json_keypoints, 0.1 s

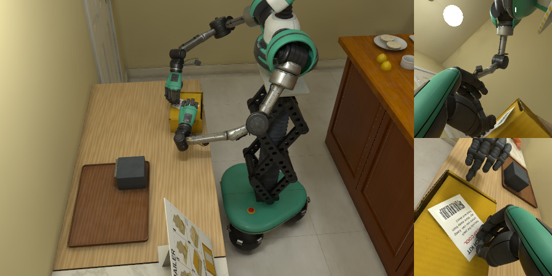R 473 -11 971, 1 1 -100, 23 97 1, 7, tips 11 37 123, 21 59 125, 4 60 125, -12 60 121, -27 62 109. L 407 117 1006, -9 -90 -43, 28 39 -88, 39, tips 16 -19 124, 21 -73 126, 4 -73 125, -12 -74 122, -28 -76 110. Base. Camera 470 1578 2126, -7 -75 -66, -100 8 0
{"right": {"points": [472.3, -11.9, 1091.3, 469.9, -24.5, 971.2, 476.2, 2.1, 971.4], "thumb": [11.1, 36.8, 123.3], "index": [20.8, 58.9, 124.9], "middle": [4.1, 59.5, 124.7], "ring": [-12.5, 60.2, 121.4], "little": [-27.2, 61.8, 109.3]}, "left": {"points": [417.7, 225.2, 1057.7, 415.0, 128.8, 980.4, 398.3, 105.8, 1032.3], "thumb": [15.5, -19.1, 124.3], "index": [20.9, -73.4, 125.8], "middle": [4.2, -73.2, 125.2], "ring": [-12.4, -73.8, 121.6], "little": [-27.5, -75.9, 109.6]}, "base": [0.0, 0.0, 0.000]}

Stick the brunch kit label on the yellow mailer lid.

{"right": {"points": [453.0, -13.5, 1086.9, 449.1, -30.2, 966.9, 457.1, 3.8, 967.0], "thumb": [14.2, 29.3, 125.3], "index": [20.9, 59.5, 125.2], "middle": [4.1, 59.5, 125.7], "ring": [-12.5, 61.1, 121.5]}, "left": {"points": [413.8, 255.5, 1070.3, 416.5, 161.1, 988.7, 398.2, 133.4, 1049.3], "thumb": [14.5, -12.1, 124.3], "index": [20.9, -80.4, 125.8], "middle": [4.2, -81.2, 125.2], "ring": [-12.4, -81.8, 121.6], "little": [-27.5, -82.9, 109.5]}, "base": [-0.1, -0.2, 0.000]}
